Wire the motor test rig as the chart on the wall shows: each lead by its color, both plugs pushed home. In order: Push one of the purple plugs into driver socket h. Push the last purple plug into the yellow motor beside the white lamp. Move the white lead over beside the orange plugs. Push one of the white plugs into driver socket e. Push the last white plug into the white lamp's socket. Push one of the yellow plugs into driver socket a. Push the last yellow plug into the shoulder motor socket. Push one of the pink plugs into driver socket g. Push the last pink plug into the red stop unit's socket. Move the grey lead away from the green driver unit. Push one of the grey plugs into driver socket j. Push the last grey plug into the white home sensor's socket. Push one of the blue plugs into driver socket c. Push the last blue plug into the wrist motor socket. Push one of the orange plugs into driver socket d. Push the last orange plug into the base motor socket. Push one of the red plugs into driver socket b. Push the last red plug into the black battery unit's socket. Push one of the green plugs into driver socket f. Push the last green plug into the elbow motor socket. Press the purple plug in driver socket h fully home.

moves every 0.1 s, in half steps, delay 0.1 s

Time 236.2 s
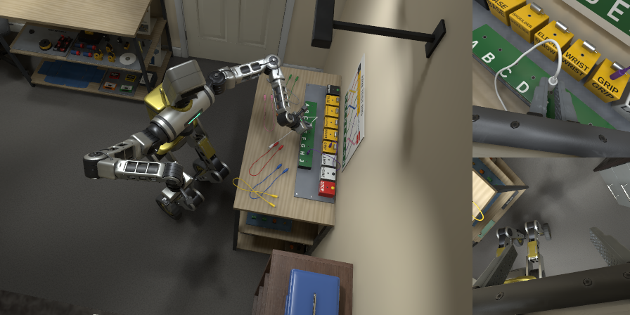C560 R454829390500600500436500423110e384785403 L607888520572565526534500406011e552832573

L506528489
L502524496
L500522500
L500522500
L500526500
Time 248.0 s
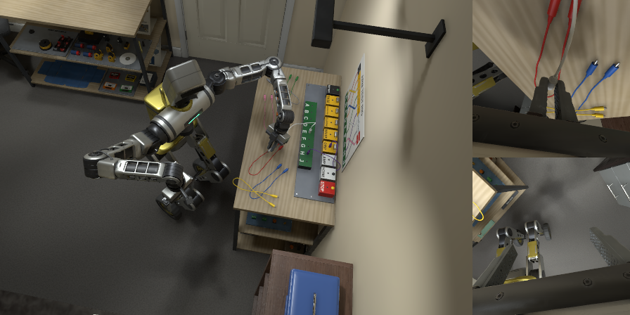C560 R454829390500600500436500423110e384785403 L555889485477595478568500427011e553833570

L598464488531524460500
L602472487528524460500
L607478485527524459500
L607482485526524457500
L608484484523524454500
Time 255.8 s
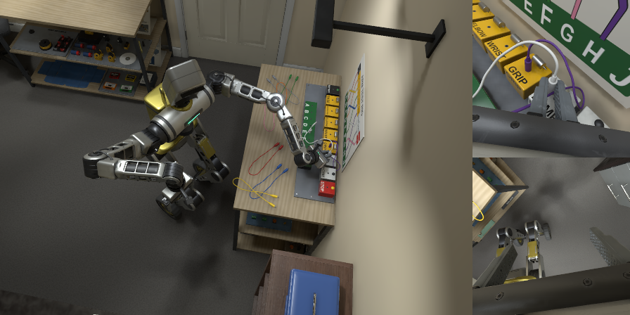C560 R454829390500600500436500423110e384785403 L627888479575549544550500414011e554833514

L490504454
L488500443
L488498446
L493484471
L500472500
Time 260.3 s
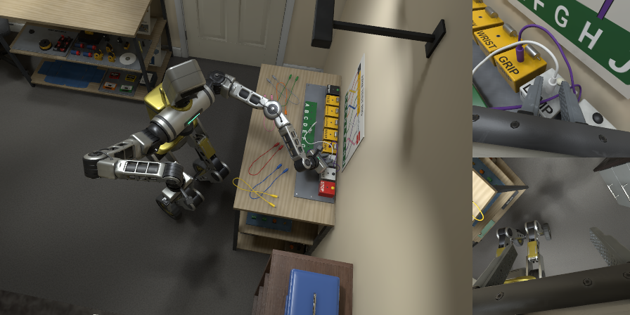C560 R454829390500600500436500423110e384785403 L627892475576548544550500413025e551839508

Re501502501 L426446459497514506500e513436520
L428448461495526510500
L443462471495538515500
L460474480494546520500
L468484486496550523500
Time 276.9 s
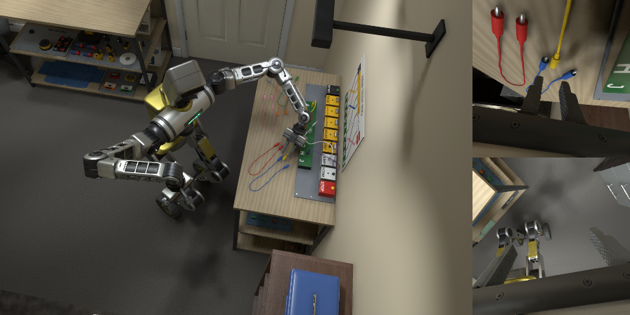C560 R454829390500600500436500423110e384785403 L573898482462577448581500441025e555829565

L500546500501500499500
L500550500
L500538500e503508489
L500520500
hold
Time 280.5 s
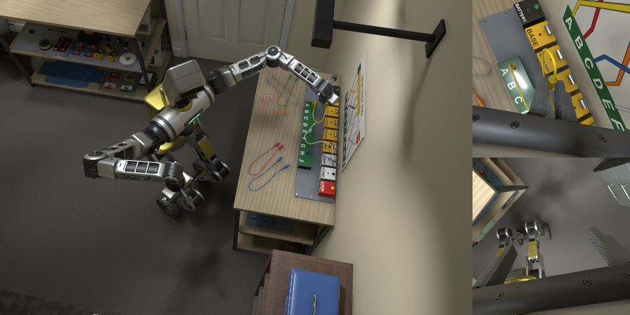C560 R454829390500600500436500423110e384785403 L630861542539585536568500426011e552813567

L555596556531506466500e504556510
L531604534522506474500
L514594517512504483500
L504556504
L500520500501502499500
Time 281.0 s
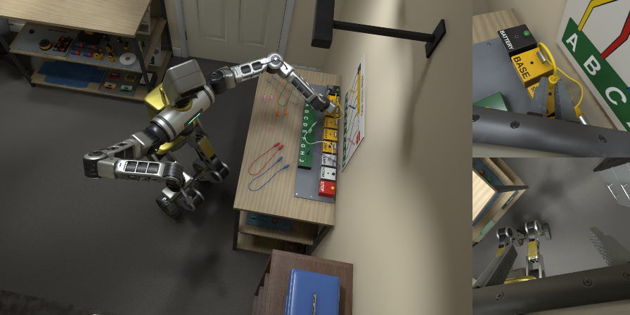C560 R454829390500600500436500423110e384785403 L640884553559564549564500424011e554825568

hold
hold
L515508481
L525514463
L519522471
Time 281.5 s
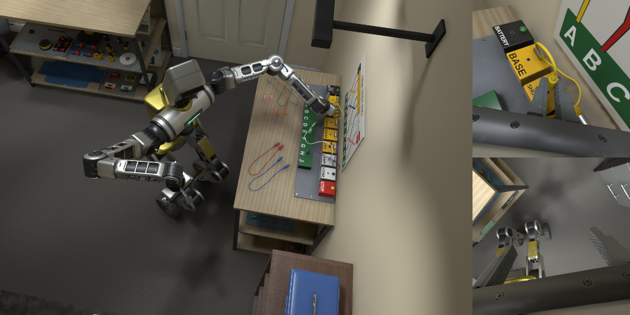C560 R454829390500600500436500423110e384785403 L642886550559564549564500423011e555826566

L504526493
L488518514
L478508526
L473500533
L478500529
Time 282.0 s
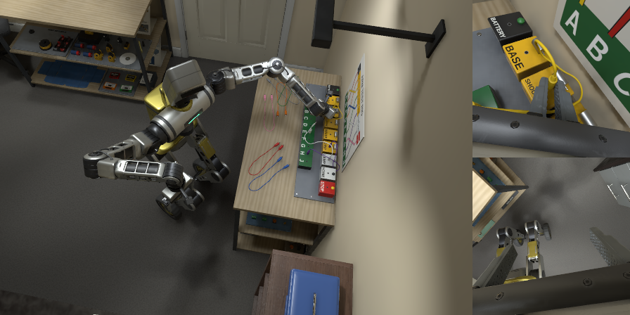C560 R454829390500600500436500423110e384785403 L640890551559564549564500423011e555828564

L493500510
L507500490
L512500483
L510500488
L506510495
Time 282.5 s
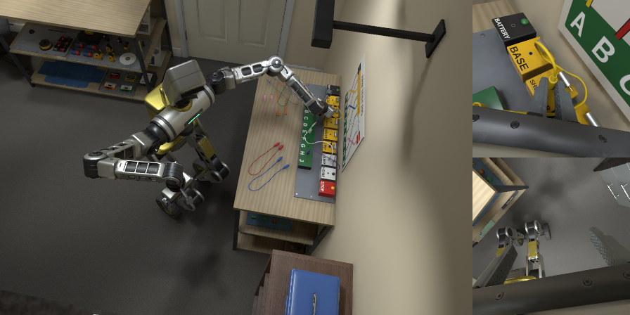C560 R454829390500600500436500423110e384785403 L640890552559564549564500423011e555828566

L502520496
L501526499
L500532500
Re501500501 L499530501e502502490
hold
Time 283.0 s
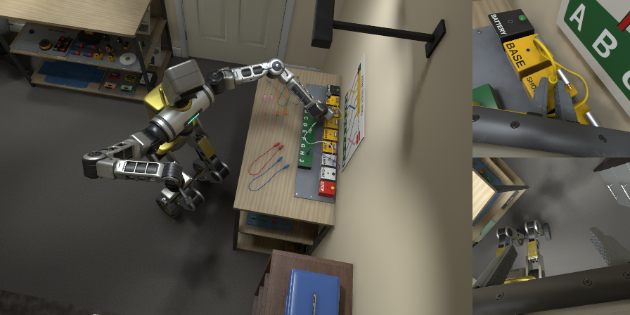C560 R453829390500600500436500423110e384785403 L641893551560563550564500423011e555829564

L499518501498500504500
hold
hold
L499508501
L499498501
L499496501
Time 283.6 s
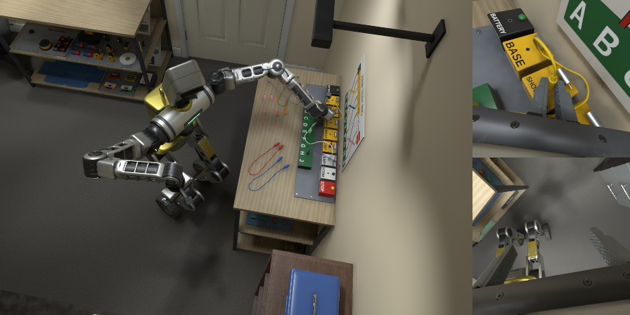C560 R454829390500600500436500423110e384785403 L641893551560563550564500423011e556829563

hold
hold
L499496501500500500514
hold
hold
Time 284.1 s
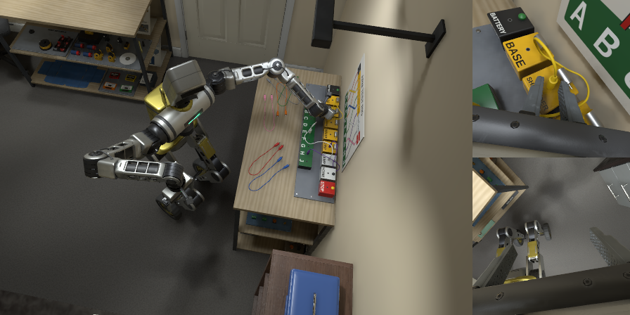C560 R454829390500600500436500423110e384785403 L641893551559564549564500423025e555828564

hold
L486484488
L463456469
L446432454497504503500
L437424450494514508500
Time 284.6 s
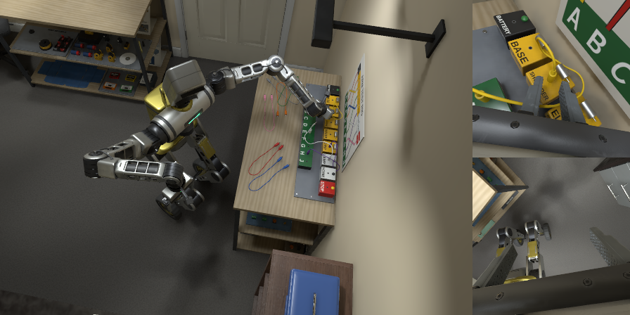C560 R454829390500600500436500423110e384785403 L635886547559564549564500423025e555826566

L436430458491528517500
L441448478486538524500
L448466502486544529500
L448480521488546531500
L448490532489546532500
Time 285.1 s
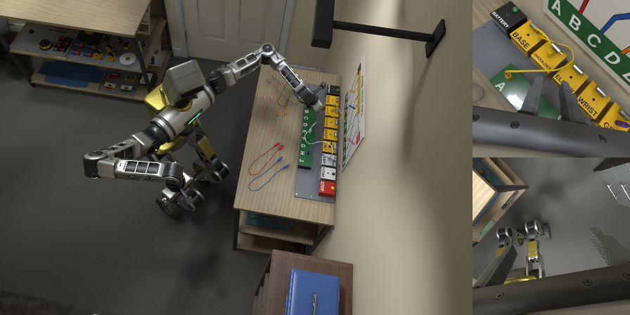C560 R454829390500600500436500423110e384785403 L620872541557579523537501407025e546824583

L449498539492546532500
L450504541495546532500
L449510539497546532500
L449512539502546531500
L451516538505548531500
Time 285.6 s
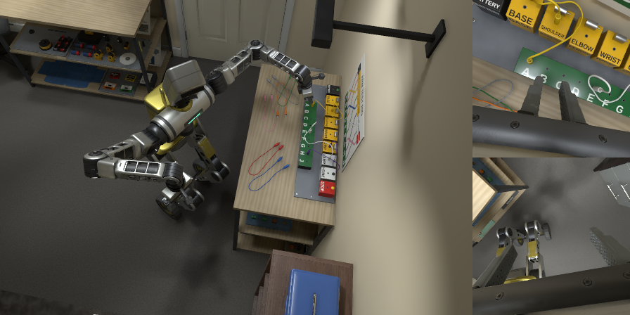C560 R454829390500600500436500423110e384785403 L607872550538592500500500400025e533831597

L449520536507546531500
L449522536510546532500e493510504
L449522536513546532500e494510503
L449522536514546530500
L448522538517546528500
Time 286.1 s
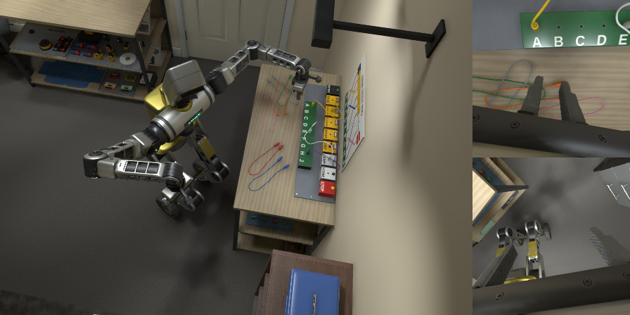C560 R454829390500600500436500423110e384785403 L592878560506600497454500411025e529835600

L451522538519546526500
L452520536522546523500
L452520536523546522500
L451520535525546521500
L452520534528546518500
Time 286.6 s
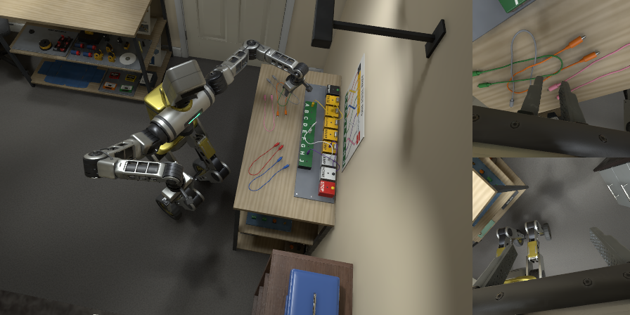C560 R454829390500600500436500423110e384785403 L580883569488598515424500435025e527835601

L452518534529546517500
L451516535529544514500
L453518535529544511500
L456524532532546508500e483484514
L464536526530542505500e491476508
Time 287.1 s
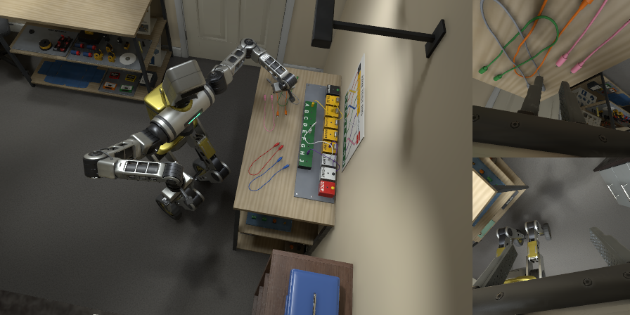C560 R454829390500600500436500423110e384785403 L566888579489587549403501477025e523835604

L474552519525538504500e501482499
L485548511518526502500e507494496
L494524503508512500500
hold
hold
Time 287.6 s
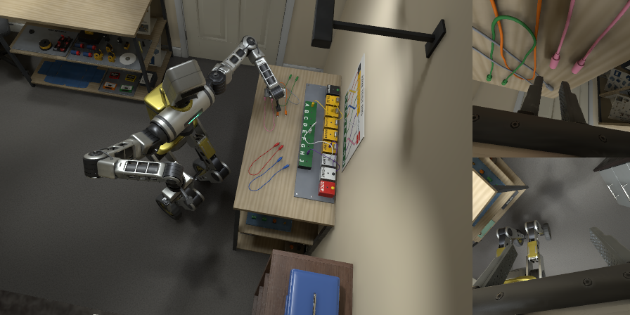C560 R454829390500600500436500423110e384785403 L561898583501577564400500501025e523832604

hold
L500526503
L501548504
L500550503
L500538500
L500520500
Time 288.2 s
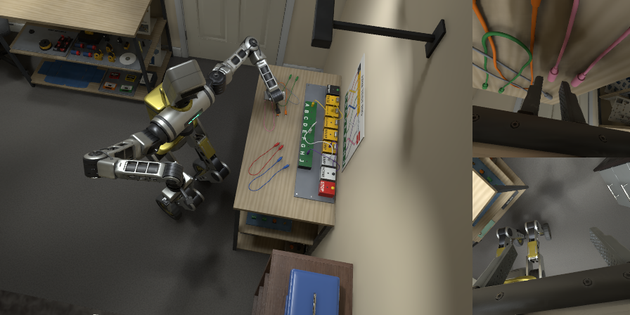C560 R454829390500600500436500423110e384785403 L561905583500577564400500501025e526832603

hold
L500500500
hold
L500500500500500500474
hold
hold
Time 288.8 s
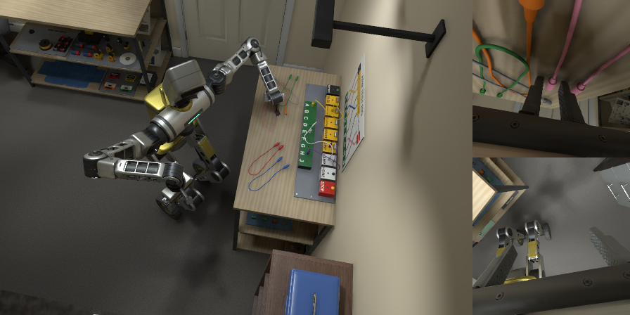C560 R454829390500600500436500423110e384785403 L561908583500577564400500501012e527832602

hold
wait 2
L503464494492490500500
L506430486482480498500
L511420474470472498500
L517428460466466496500e486512508
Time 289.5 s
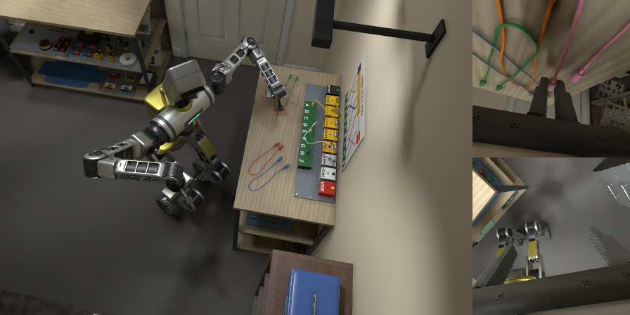C560 R454829390500600500436500423110e384785403 L562898581496582557400501491011e523832604

L523438446465462494500e503514497
L531448436465462492500
L534460428465462489500
L534468425465462486500
L537472422465462483500
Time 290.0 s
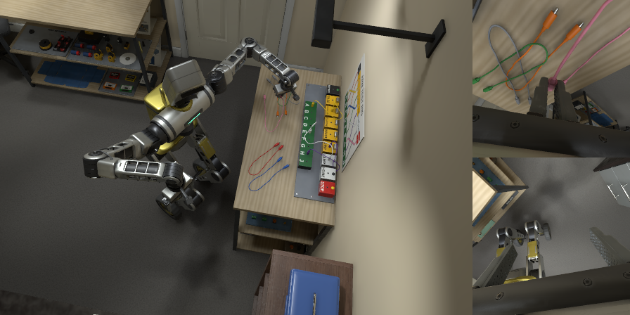C560 R454829390500600500436500423110e384785403 L570884565489596524409500458011e524833603

L538476421467464479500
L538482418468464478500
L538484418470462476500
L540486417471462472500
L540488417473462471500
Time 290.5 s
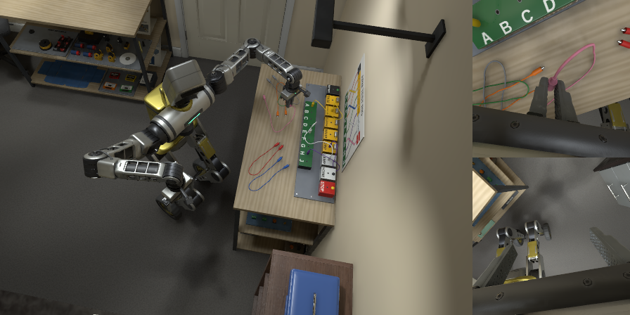C560 R454829390500600500436500423110e384785403 L580878544506600494430500429011e529832600

L540490417476464471500
L541492418479462468500
L541496418481462465500
L541498418481462465500
L541502418486464464500
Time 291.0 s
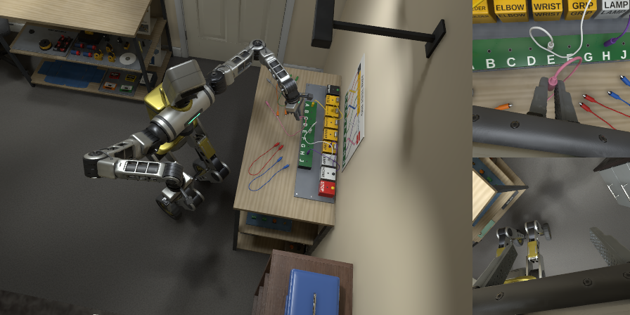C560 R454829390500600500436500423110e384785403 L591876522539591483458501409011e535830596

L541508418487462463500
L541518421491462461500e561486416
L538530426493464463500e562490402
L532544443496468466500e552502406
L520556463497474473500
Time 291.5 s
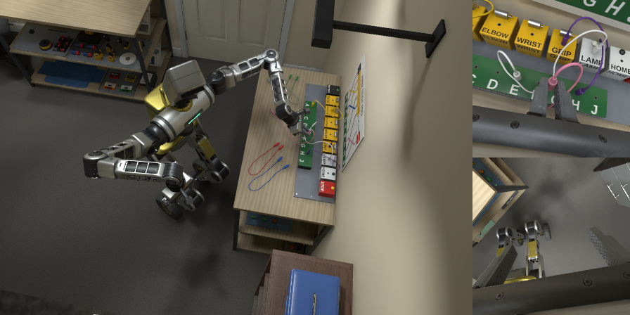C560 R454829390500600500436500423110e384785403 L602881501570571494491500400011e550827577

L509540483499486484500
hold
L500500500
hold
L501502499
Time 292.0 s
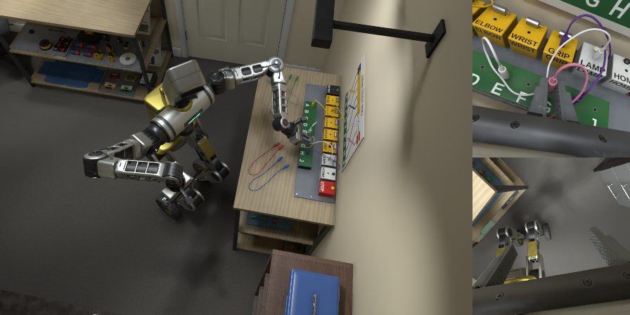C560 R454829390500600500436500423110e384785403 L604888498577564500500500400011e555829566

L502512493500500497500
L502522487
L502524490500500497500
L500524497
L500522500
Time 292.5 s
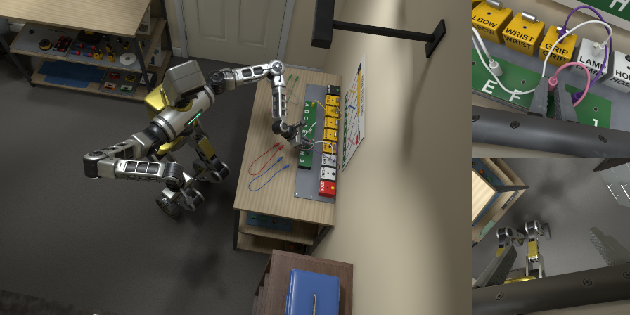C560 R454829390500600500436500423110e384785403 L604892496578563500500500400011e556831563

L500524500
L500526500
L500532500
L500528500
hold
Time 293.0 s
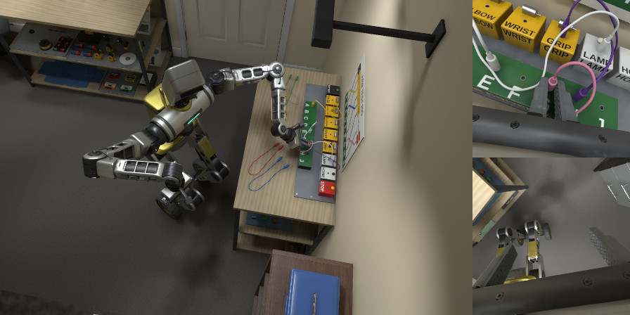C560 R453829390500600500436500423110e384785403 L604896496579561500500500400011e556833561

hold
L500506500
L500498500
L500496500
hold
hold
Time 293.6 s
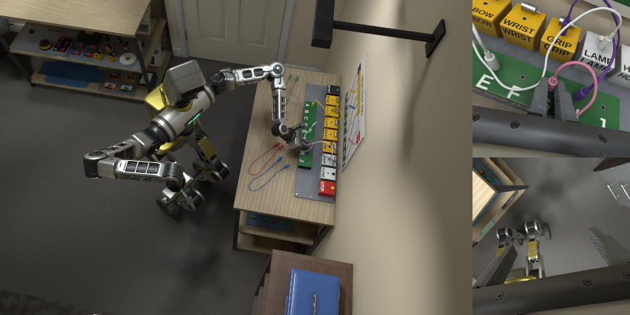C560 R454829390500600500436500423110e384785403 L604896496578563500500500400011e556833562

L499494499500500500514
hold
hold
hold
L496498501
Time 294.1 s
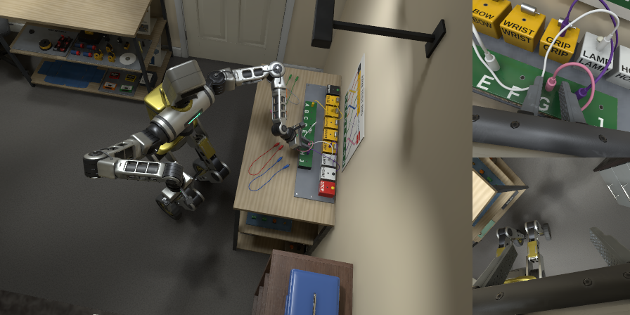C560 R454829390500600500436500423110e384785403 L604896496578563500499500400025e556833562

L472474502e500484506
L448448502
L432436512501510513500
L430440524503520530500
L440458547504526540500
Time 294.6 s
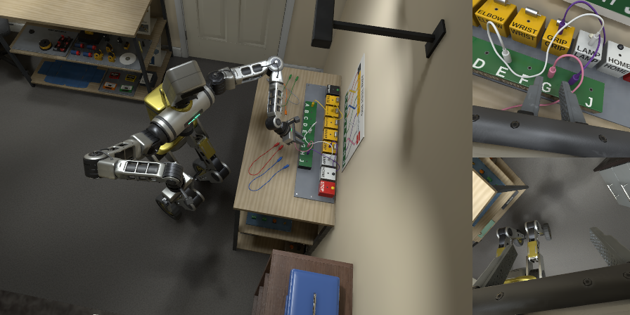C560 R454829390500600500436500423110e384785403 L594887496576565498497500400025e554829567

L451476568507530543500
L458490578510532543500
L460498581510532543500
L460504581513530543500
L459506582517530542500
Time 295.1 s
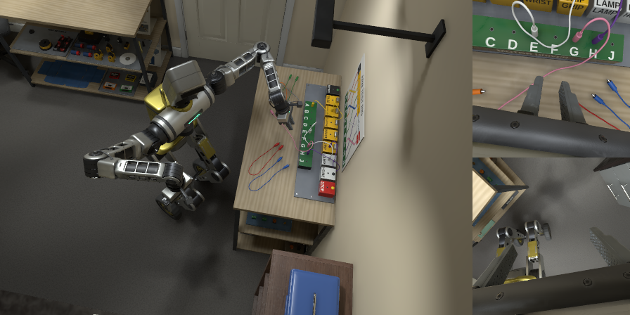C560 R454829390500600500436500423110e384785403 L580881516540590487468500405025e540829591

L456510582518532540500
L456512582520532539500
L457512583524530538500
L457512583526530536500
L459510582527530535500
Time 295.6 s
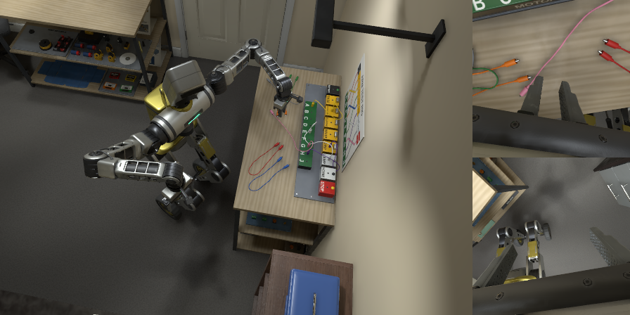C560 R454829390500600500436500423110e384785403 L569883535507600496445500417025e530832600

L459510582531530534500
L459510582533530532500
L460510581533530529500
L462514579536532527500
Re499500499 L463522572536530524500e500504500
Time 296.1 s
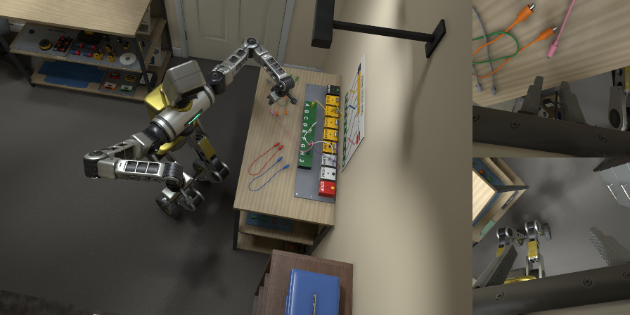C560 R454829390500600500436500423110e384785403 L558885557480595524424500435025e527832602

L473540556532526520500e507504493
L485554536525520515500
L492540518514512509500
hold
hold
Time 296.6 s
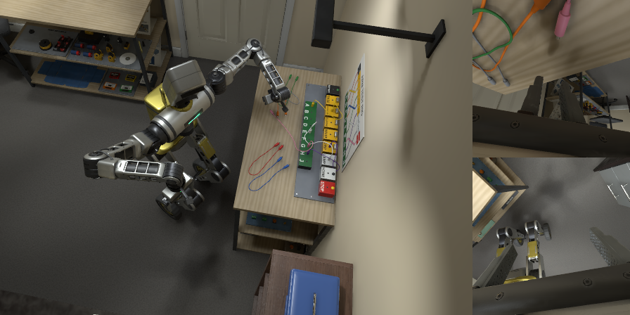C560 R454829390500600500436500423110e384785403 L552895569473582551412500453025e529832600

hold
L508490485504500502500
L515480469510500505500
L520484463511500506500
L517496465510498505500
